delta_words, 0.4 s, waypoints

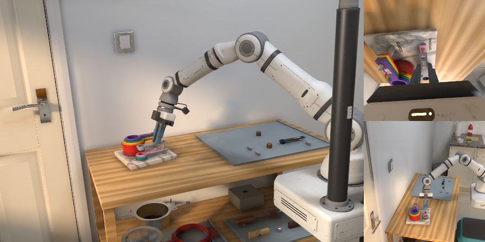R -129 484 1443, -34 92 -19, 47 0 -88, 17. Base. Camera 571, -2 27 96, 100 6 0

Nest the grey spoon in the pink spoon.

R right 1 down 17 tipright 1 close 7 B500500500
